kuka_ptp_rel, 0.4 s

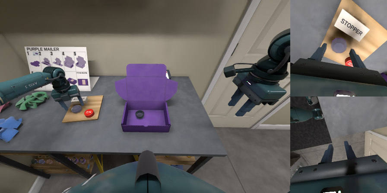R joints 117 72 -105 120 -78 96 -42, 368 -312 232, 0 -1 -100, 100 0 0, 36. L joints 77 54 -88 68 -94 81 39, 529 417 52, -2 0 -100, 42 -91 -1, 74. Torso joints 406. Base. Head 1 43. Camera 112 1 519, 73 1 -68, 2 -100 0

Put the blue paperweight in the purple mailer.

L: PTP_REL {A1 -2.64, A2 -1.15, A3 -0.37, A4 -2.01, A5 -0.29, A6 -3.02, A7 -0.73}
